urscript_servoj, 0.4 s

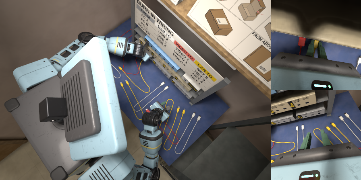R joints 24 33 -34 130 1 -83 45, 452 -203 145, 76 -1 -65, 1 -100 2, 33. L joints 78 26 -86 72 51 -62 54, 614 169 54, 42 0 -91, -1 -100 0, 13. Torso joints 501. Base. Camera 168 -220 1166, 19 21 -96, 76 -65 0
servoj([0.4254, 0.5679, -0.6013, 2.2680, 0.0173, -1.4472, 0.7829]) # right
rq_move(179) # right
servoj([1.3552, 0.4456, -1.4974, 1.2482, 0.8862, -1.0760, 0.9464]) # left
rq_move(225) # left
set_torso([0.501])
set_base([0.000, 0.000, 0.0000])

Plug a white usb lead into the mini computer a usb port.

servoj([0.4248, 0.5674, -0.6021, 2.2638, 0.0177, -1.4448, 0.7830]) # right
servoj([1.3585, 0.4622, -1.5238, 1.2825, 0.8644, -1.0525, 0.9815]) # left
rq_move(200) # left
set_base([0.001, 0.000, -0.0007])
